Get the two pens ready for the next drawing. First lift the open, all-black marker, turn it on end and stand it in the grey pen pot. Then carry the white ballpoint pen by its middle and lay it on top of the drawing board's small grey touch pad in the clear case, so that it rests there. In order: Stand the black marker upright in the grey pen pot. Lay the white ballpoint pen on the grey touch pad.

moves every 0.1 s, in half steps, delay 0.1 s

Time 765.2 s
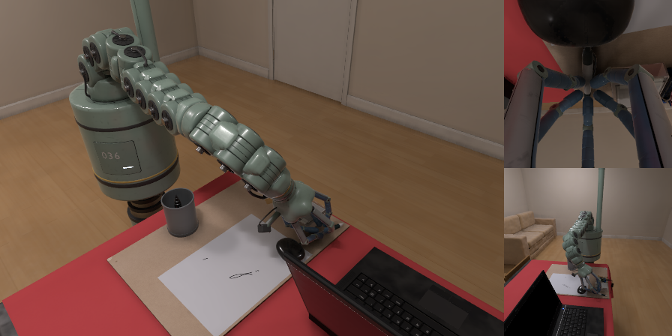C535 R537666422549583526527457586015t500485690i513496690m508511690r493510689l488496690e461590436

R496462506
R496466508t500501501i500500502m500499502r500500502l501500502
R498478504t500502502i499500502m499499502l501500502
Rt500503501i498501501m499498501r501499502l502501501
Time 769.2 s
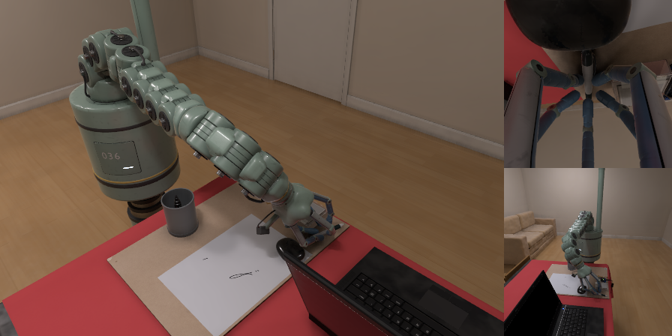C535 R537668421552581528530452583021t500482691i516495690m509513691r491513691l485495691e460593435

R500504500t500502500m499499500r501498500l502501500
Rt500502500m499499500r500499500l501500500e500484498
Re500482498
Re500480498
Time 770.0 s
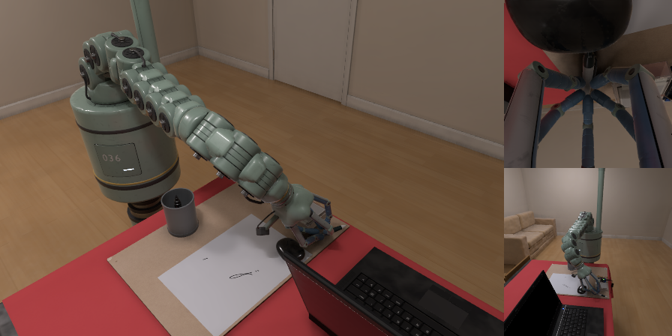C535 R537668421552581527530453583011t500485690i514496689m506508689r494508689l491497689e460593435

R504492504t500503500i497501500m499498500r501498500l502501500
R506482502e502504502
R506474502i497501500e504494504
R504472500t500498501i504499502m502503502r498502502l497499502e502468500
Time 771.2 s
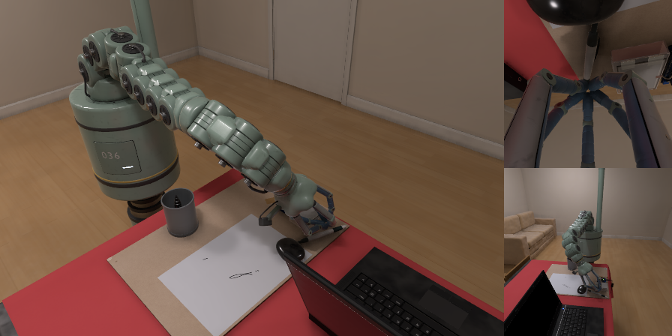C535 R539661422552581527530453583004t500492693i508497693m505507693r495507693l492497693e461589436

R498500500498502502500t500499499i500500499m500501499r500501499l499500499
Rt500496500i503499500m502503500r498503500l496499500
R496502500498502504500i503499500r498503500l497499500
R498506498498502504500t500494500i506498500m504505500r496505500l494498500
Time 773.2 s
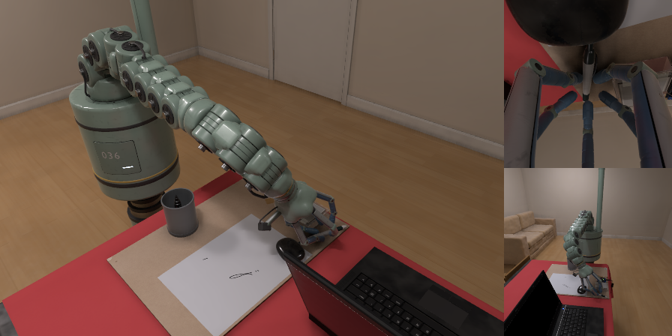C535 R538668421550583525534455583030t500478692i520493692m513517692r487517692l480493692e462589437

R498502500
hold
hold
hold
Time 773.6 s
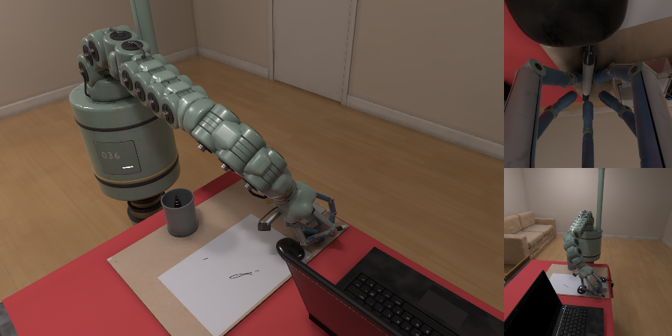C535 R538668421550583525534455583030t500478692i520493692m513517692r487517692l480493692e462589437

Rt500502499i497501499m499498499r502498499l502501499
R500502500t500507498i491503497m495493497r505493497l508503497
Rt500503500i497501500m499498500r502498500l502501500
R502504500t500502500i498501500m499498500r501498500l502501500
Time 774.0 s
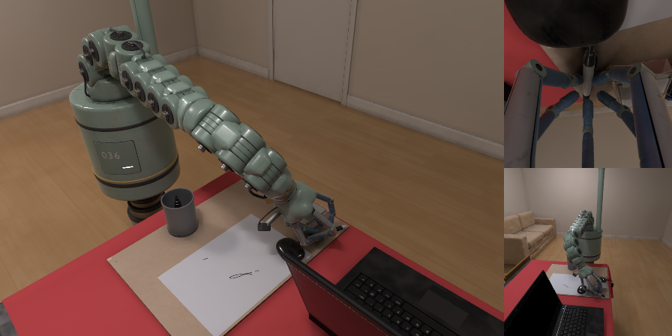C535 R538668421550583525534455583021t500482691i516495690m510513690r491513690l484495690e462589437

Rt500505499i494502498m497496499r503496499l505502499
R500504500
Rt500506498i495502498m497495498r504495498
Rl502501499
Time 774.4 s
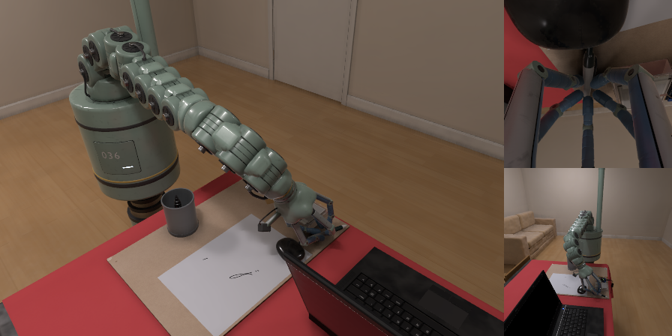C535 R538668422550583525534455583014t500482691i513496690m507509689r494509689l489497689e462590437

hold
hold
R502500500
R504494500
R506488500
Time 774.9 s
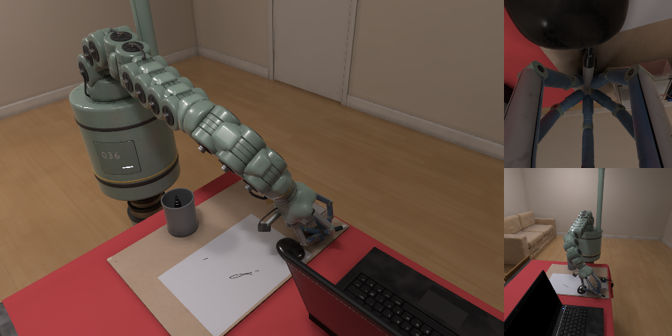C535 R538668421550583525534455583013t500483691i513496690m506508688r494508689l490497689e462590437

R506482500
R504478498
R500474498
R498474498
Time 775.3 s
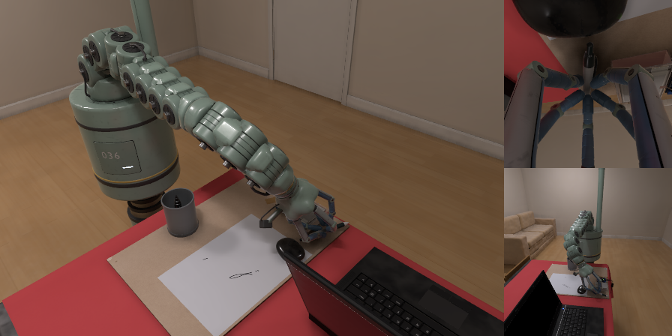C535 R539665422550583525534455583013t500483691i514496690m506508688r494508689l490497689e462589437

R496474500
R496480502
R496484502
R498490500
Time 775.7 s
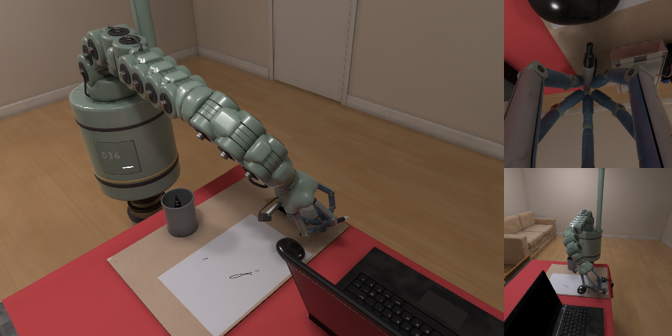C535 R538660421550583524534455583013t500483691i514496690m506508688r494508689l490497689e462581437

hold
hold
R500500502
hold
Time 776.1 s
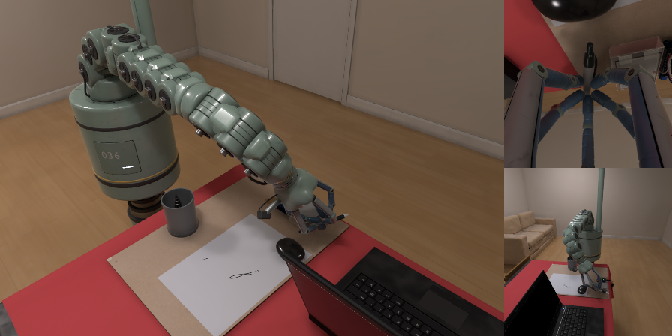C535 R538659421550583525534455583013t500483691i514496690m506508688r494508689l490497689e462581436

hold
R498500502
R496500506
R495498510500498500500
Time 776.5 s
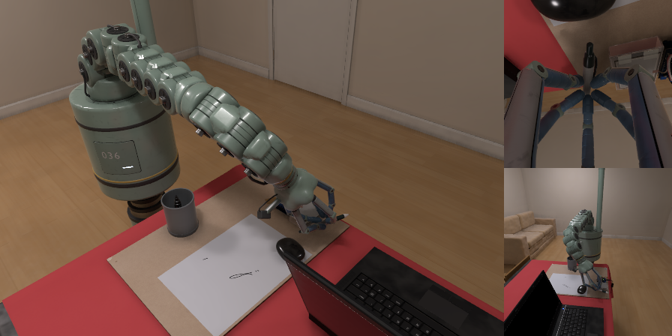C535 R538659422550583525534455583013t500483691i514496690m506508688r494508689l490497689e462580437

R495498514500496500500
R495494516500492500500
R491498524500488500500
R488500531500482502500
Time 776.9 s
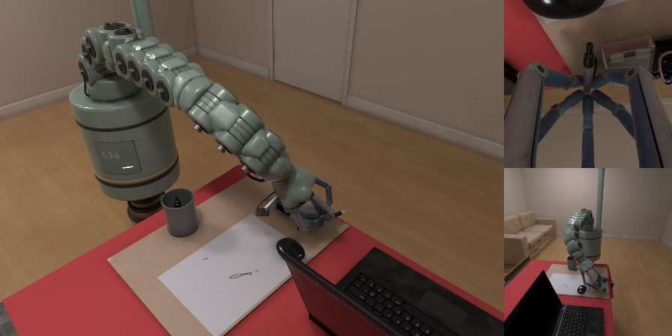C535 R537658425549583527530455584013t500483691i514496690m506508688r494508689l490497689e461575437

R486500535500476502500
R486502535502470500500
R488508533502468500500
R489518527502474500500
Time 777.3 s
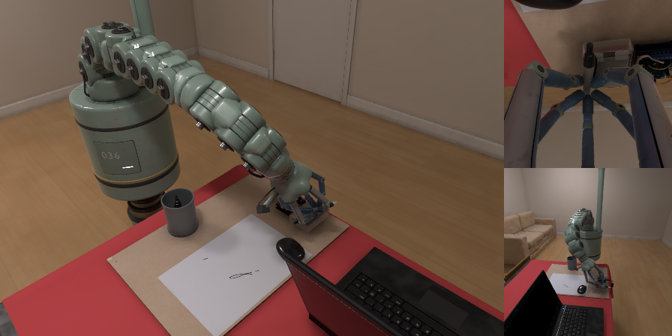C535 R533658433543583535515455588013t500483691i514496690m506508688r494508689l490497689e462578437

R495520516500482500500
R496518506e506532502
R500512504e506514504
R500504502
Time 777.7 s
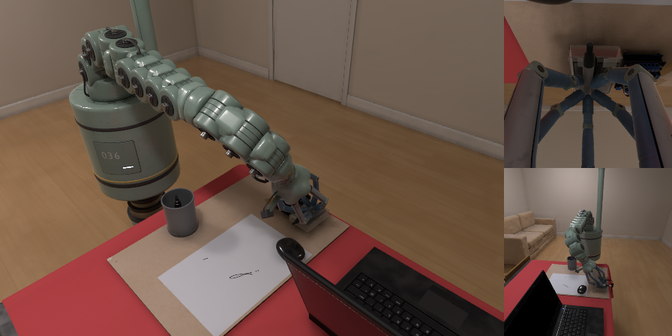C535 R532662436539583540505455589013t500483691i514496690m506508688r494508689l490497689e463585437

hold
hold
hold
Rt500504499i497502499
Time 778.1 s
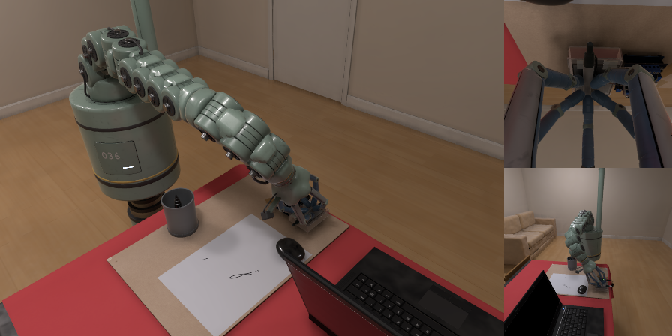C535 R532663436539583540505455589013t500483691i514496690m506508688r494508689l490497689e463584437

Rt500501500i499501500
Rt500499500i501500500m500501500r500501500l499500500
Rt500499500i501500500m501501500r499501500l498499500
Ri502499500m501502500r499502500
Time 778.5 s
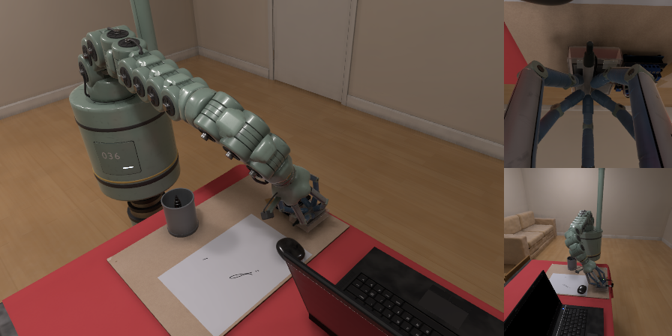C535 R532662436539583540505455589014t500481692i515495690m506509688r494508689l489497689e463584437

Rt500499500i501500500
R500500500t500498500i502499500m501502500r499502500l498499500
Rt500497499i503499500m502502500r498502500l497499500
R500498500i503499500l498499500
R500494500t500494500i507498500m504505501r496506501l494498501
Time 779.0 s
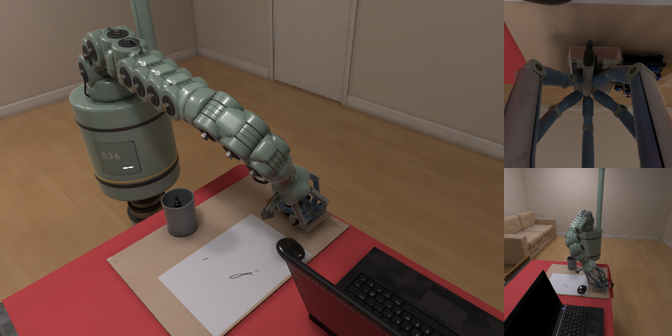C535 R532662436539583540505455589019t500480691i517495690m508511688r492510689l487496689e463584437

R500492500t500496501i506498501m504506502r495507502l493498502
R500488500t500499500i504499501m504506502l493498502
R498482500t500499500i503499501m504506501r496506501l494498501
R492468500m503504501r497504501l495499501
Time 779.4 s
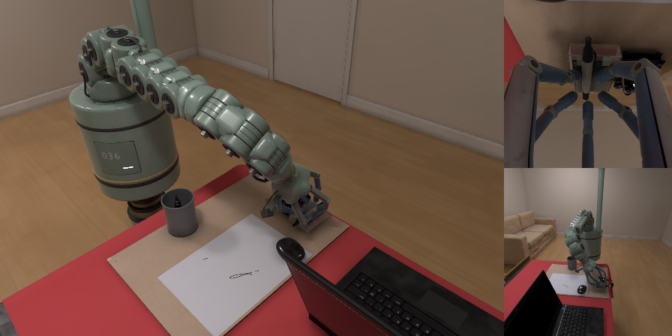C535 R532661436539583540505455589033t500475691i523493691m512517690r487517690l480493690e463583437

R486452501t500497501i503499501m503504501r497504501l495499501
R474436499t500494501i506498501m504505501r496505501l494498501
R464424498500498500500t500497500i503499500m502503500r498503500l497499500
R456420500t500493500i507498500m504506500r496506500l493498500
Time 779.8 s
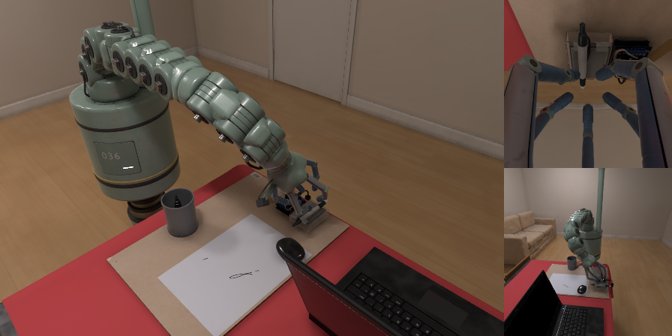C535 R528650436539583539505455589046t500470692i528491692m517524691r483524692l472491692e459565437

R456422500t500499500i502499500m501501500r499501500l498499500
R464432500t500494500i506498500m504505500r496505500l494498500
R474444499t500498500i502499500m501502500r499502500l498499500
R486462501t500493500i507498500m505506500r495506500l493498500
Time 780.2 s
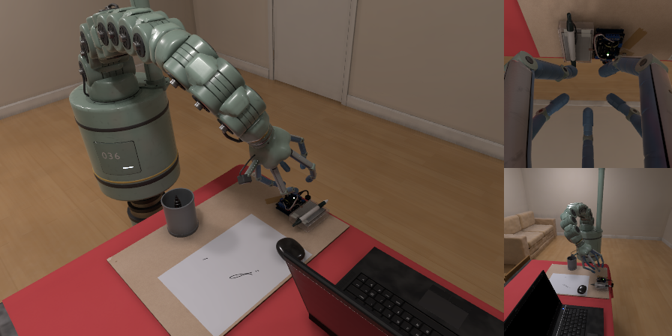C535 R520635436540583539505456589057t500465692i533489692m520528691r480528692l467489691e453550439

R494476500t500489500i510497500m506509500r494509500l490497500
R498490500
R500496498l494498500
Rt500499500
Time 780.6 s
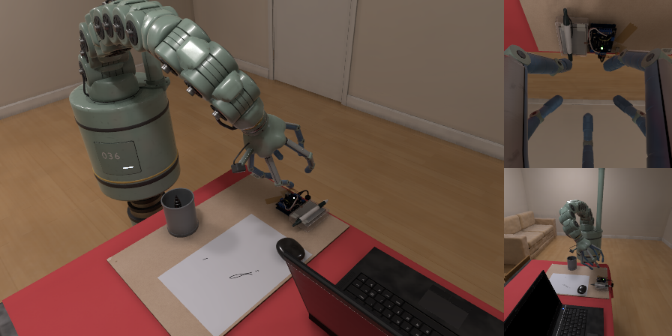C535 R518630436539583540505455589077t500455692i542486692m526536691r474536692l458486691e452548439

hold
hold
hold
hold
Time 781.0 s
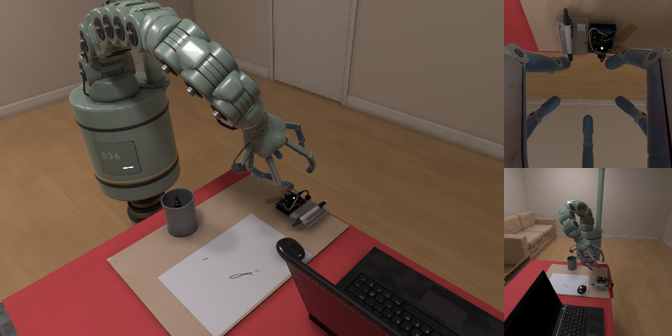C535 R518630436539583540505455589079t500454692i543486692m527537691r473537692l456486691e452549439

hold
hold
hold
hold
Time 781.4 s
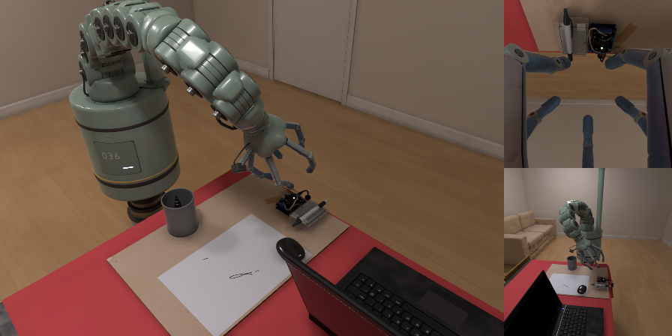C535 R518630436539583540505455589079t500454692i543486692m527537691r473537692l456486691e452549439

hold
hold
hold
hold
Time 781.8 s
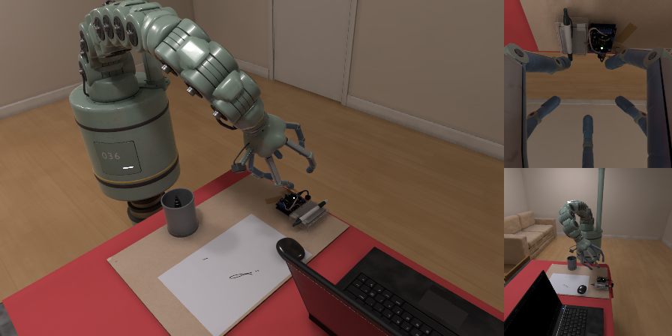C535 R518630436539583540505455589079t500454692i543486692m527537691r473537692l456486691e452549439

done
